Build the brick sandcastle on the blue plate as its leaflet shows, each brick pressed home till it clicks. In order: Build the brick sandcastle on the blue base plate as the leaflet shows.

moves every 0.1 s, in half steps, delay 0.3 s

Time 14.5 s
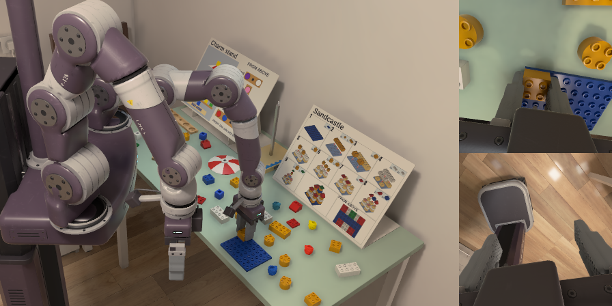C534 R485687428500600500505500400094e445576443 L528761524499600500560501420030e505639529

hold
hold
L499466502500504500500
L499434502500512500503
L504426502500530500500
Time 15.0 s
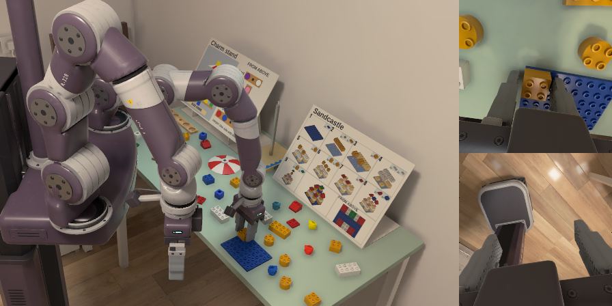C534 R485687428500600500505500400094e445576443 L528761524498600500560501420041e505639529

L510438502500550500500
L529458509501560498500
L548480515501562498500
L561492517500560500500
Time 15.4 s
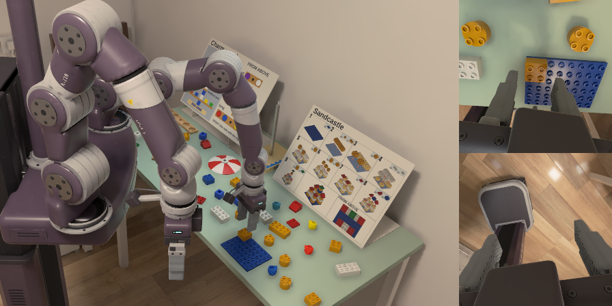C534 R485687428500600500505500400094e445576443 L528749524498600500546501411044e503629530

L562496518500560500500
L560498519501560498500
L558498518501560498500
L559500516501560498500
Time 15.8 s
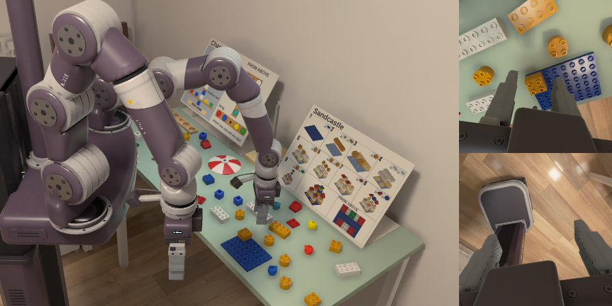C534 R485687428500600500505500400094e445576443 L539745527498600500502500400044e503628532

L557506515501560498500
L539524511499560497500
L521538507499554497500
L507528503499532497500
